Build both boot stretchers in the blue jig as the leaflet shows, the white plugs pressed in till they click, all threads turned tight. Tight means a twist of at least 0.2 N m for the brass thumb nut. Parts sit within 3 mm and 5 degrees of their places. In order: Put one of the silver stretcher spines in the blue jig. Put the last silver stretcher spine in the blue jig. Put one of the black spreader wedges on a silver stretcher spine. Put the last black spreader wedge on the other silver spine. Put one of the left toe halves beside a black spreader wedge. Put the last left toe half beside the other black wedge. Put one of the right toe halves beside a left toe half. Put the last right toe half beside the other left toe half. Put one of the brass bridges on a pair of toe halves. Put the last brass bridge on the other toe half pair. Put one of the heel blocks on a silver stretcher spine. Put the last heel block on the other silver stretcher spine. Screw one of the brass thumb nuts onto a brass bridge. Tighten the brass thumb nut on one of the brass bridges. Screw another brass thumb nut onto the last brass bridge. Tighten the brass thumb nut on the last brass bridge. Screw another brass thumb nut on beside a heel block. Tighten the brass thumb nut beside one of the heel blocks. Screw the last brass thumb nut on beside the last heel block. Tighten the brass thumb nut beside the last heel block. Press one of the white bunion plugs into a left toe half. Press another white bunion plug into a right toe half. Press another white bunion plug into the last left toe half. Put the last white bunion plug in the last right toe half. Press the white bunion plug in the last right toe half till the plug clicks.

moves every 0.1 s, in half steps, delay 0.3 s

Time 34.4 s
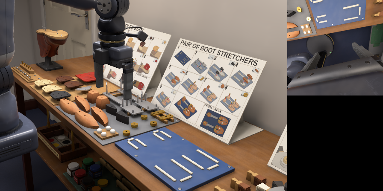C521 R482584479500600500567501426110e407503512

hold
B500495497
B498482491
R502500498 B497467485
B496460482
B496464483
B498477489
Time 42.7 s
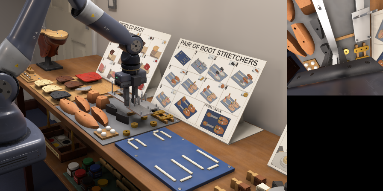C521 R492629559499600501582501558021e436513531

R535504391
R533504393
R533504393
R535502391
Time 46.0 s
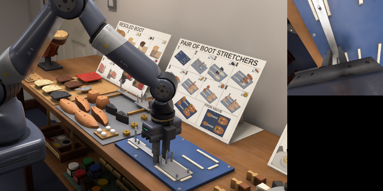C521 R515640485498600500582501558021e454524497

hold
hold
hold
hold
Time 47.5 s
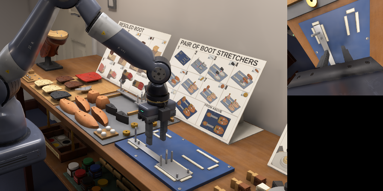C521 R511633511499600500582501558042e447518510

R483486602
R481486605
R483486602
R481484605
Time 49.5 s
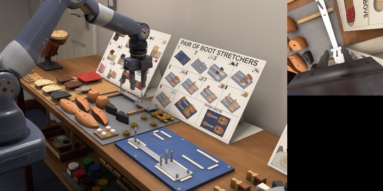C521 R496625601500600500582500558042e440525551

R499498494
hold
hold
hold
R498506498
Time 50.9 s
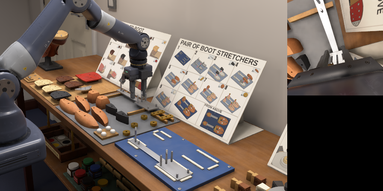C521 R496637600499600500581501559042e444530554

hold
R500498498500500500460
R500498498500500500460
R500498498500500500461
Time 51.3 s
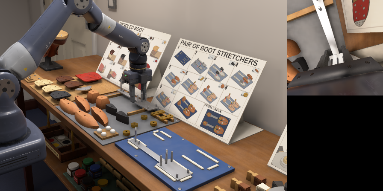C521 R496639600499600500581501559042e444531555

hold
hold
hold
hold
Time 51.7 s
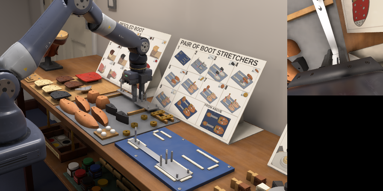C521 R496639600499600500581501559021e444531555

hold
R501486492
R505472481
R518470452
R530476424
R537486405
R538494398
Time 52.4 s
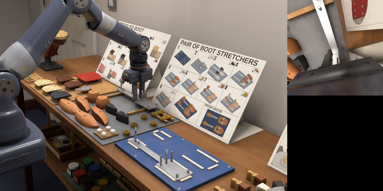C521 R497635597499600500581500559021e444528551

R538500398
R540500398
R540500398
R538498400
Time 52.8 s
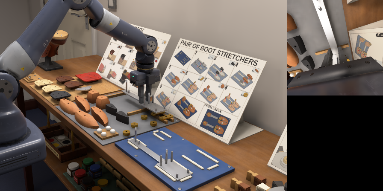C521 R506634575499600500581501559021e447524540

R536498401
R538500398
R538500400
R538500398
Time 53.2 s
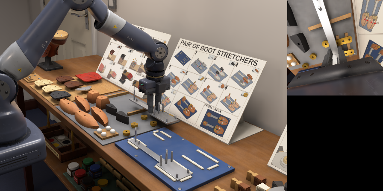C521 R515634553499600500581500559021e451524530

R538500400
R540500398
R540498400
R537500403
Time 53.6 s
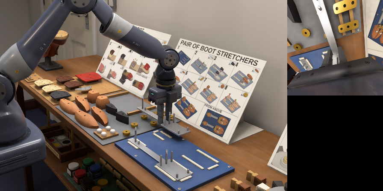C521 R522634534499600500581500559021e456526520

R535502405
R534504409
R526506435
R515510459
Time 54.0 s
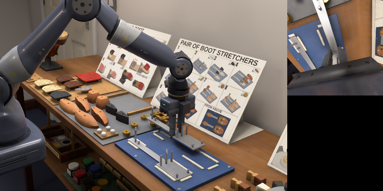C521 R532635510499600501581500559021e461530509

R505506481
hold
R498496500
hold
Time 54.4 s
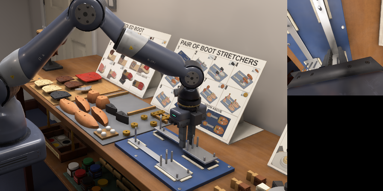C521 R536637499499600500581500559021e463534504

hold
hold
R498498502
hold
R498498502
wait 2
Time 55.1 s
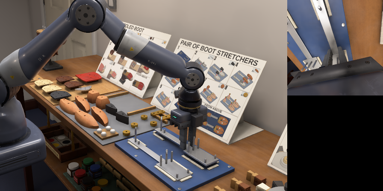C521 R536637500499600500581500559021e463534504

hold
R496502501
R496506501
R498508500
R500508500
R498508500
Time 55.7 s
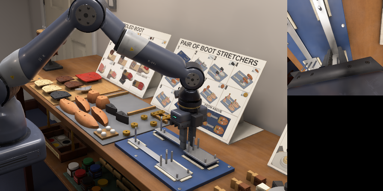C521 R536638500499600500581500559021e464534504

R498506500
hold
hold
R498500500500500500510
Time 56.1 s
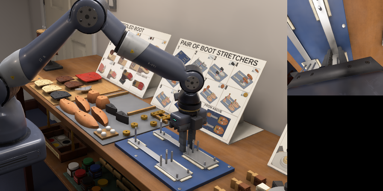C521 R536640500499600500581500559021e464535504

hold
hold
hold
hold
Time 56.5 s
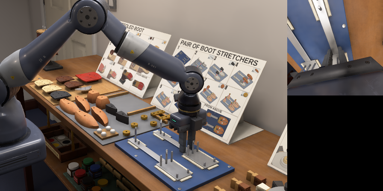C521 R536640500499600500581500558029e464535504

hold
R498484498
R496464501
R488438512
R474424527500500500510
R455434546
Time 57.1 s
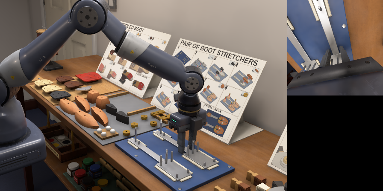C521 R536638500499600500581501559031e463534504

R439456563500498500500
R431478572
R428492577
R426498577
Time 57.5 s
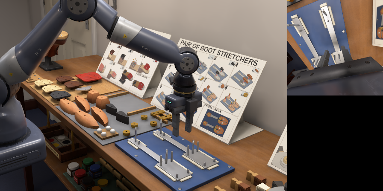C521 R529625507500600500581500559041e453523509

R426498577
R430500577500498500500
R428500577
R427498575500498502500
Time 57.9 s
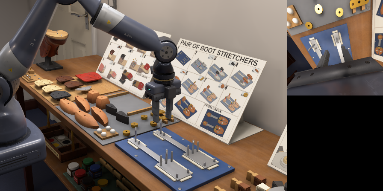C521 R514623524500600500581500559041e443515516

R428498577
R428502577
R429506575502498500500
R435518570
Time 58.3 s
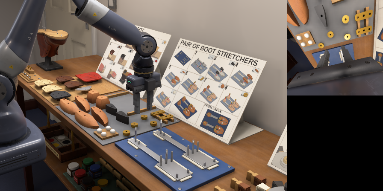C521 R498623541500600499580501560041e434510523

R443532560
R464538538
R485532517
R494518503
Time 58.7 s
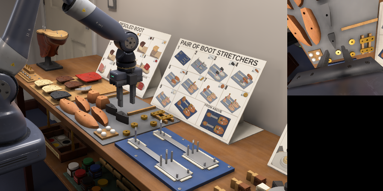C521 R482627558500600499579500561041e428509529

R498506498
R500500498
hold
hold
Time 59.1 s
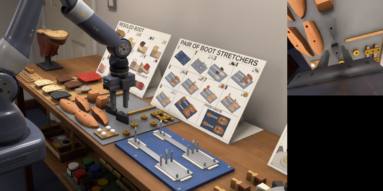C521 R480631560500600500579500561041e430510531

hold
hold
R502500498
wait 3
R500504498
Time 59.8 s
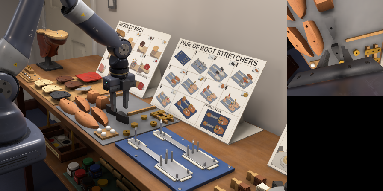C521 R480632560500600500579500561041e430510531

R500512498
R500524498
R500530500
R500524500
R498516500
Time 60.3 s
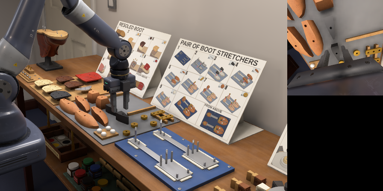C521 R480634560500600500579500561041e432512532

R498508498
hold
hold
R500498500500500500460
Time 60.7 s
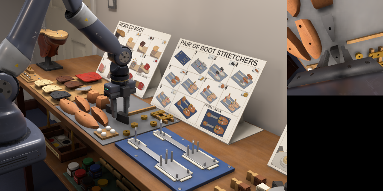C521 R480639560499600500579501561041e434513534

hold
hold
R500500498
hold
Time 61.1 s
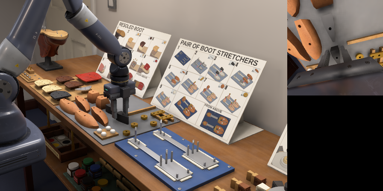C521 R480639560499600500579501561025e434513534

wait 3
R500486498
R503470493
R514454473
R524448451
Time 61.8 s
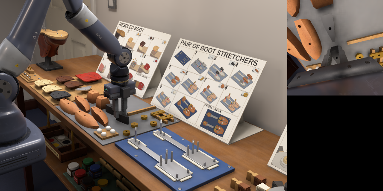C521 R480638560499600500579501561024e434513533

R537458429
R547478417500502500500
R552488412
R555488414
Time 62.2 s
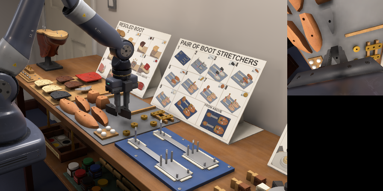C521 R485628551500600500579500561024e431509526

R557486416
R560488419498502500500
R562488421
R566488424
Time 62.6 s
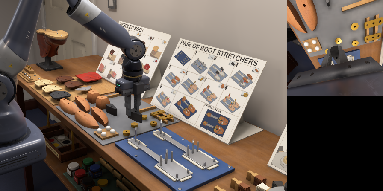C521 R497626532499600501580500560024e435510519

R571486429
R574488433500502498500
R579488438
R582488442
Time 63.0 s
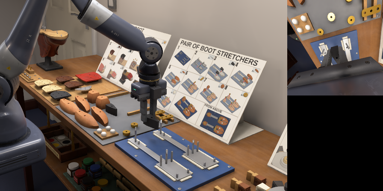C521 R512623516499600500580501560024e443515512

R580490446
R573494449
R553502463500502498500
R529508479
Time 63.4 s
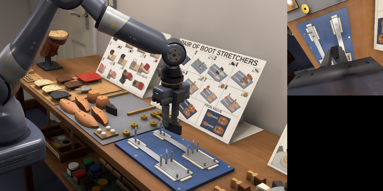C521 R529621503499600500581501559024e454523506

R511506492
hold
R498500500
hold
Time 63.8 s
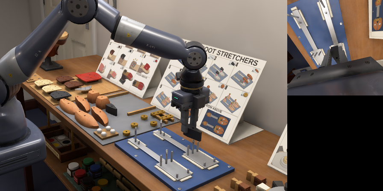C521 R537622498500600500581500558024e459529504

hold
hold
R498498502
R496498503
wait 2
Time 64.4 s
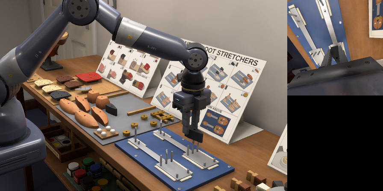C521 R537622498500600500581500558024e460529504

hold
R500502500
R500506500
R498508500
R498508500
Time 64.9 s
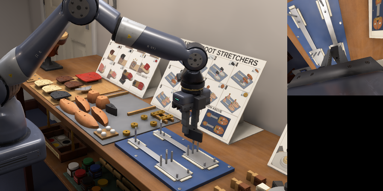C521 R537623498500600500581500558024e460529504

R498510500
R500510500
R500510500
R498508500
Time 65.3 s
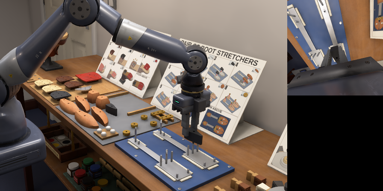C521 R537625498500600500581500558024e460530504

R498504500
hold
R498500500
hold
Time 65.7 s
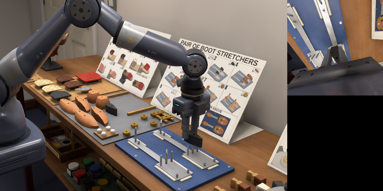C521 R537627498500600500581500558024e461531504

hold
R500498500
hold
R496500499
R496500499
hold
R500500500498500502500
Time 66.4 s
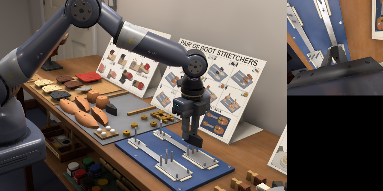C521 R537627498500600500581500558024e461531504

hold
hold
hold
R498502500
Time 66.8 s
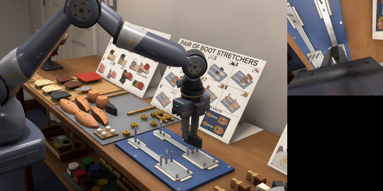C521 R537628498499600500581501558024e461532504

R498508500
R498516500
R498522500
R500524500
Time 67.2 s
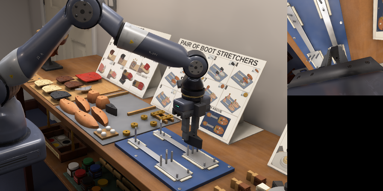C521 R537629498499600500581501558024e462532504

R500524500
R498518500
R498512498
hold
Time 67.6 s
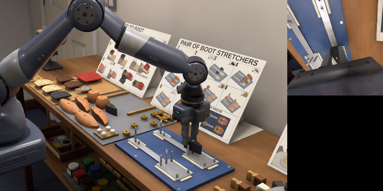C521 R537634498499600500581501558024e463534504

hold
R498498500
hold
R498500500500500500510
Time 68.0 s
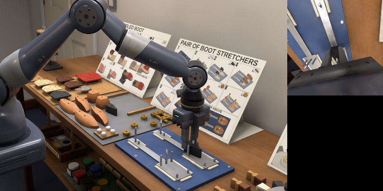C521 R537636498499600500581501558024e464535504

hold
hold
hold
hold
hold
